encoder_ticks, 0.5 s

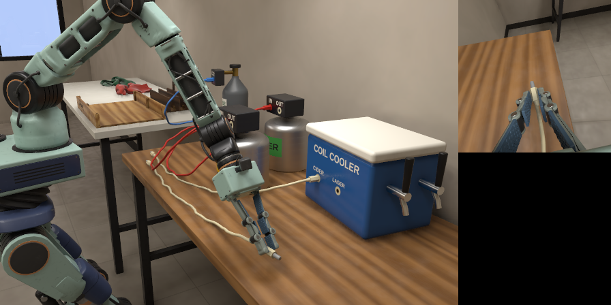R joints 55 49 6 104 76 -29 135, 331 -555 71, -2 -65 -76, -100 1 1, 17. Torso joints 355. Base. Camera -205 -1123 542, 58 75 -32, 79 -61 -1
2677,2607,2114,3235,2913,1714,3580,17,355,0,0,2048

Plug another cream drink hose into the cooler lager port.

2699,2580,2172,3242,2653,1828,3567,0,355,0,0,2048
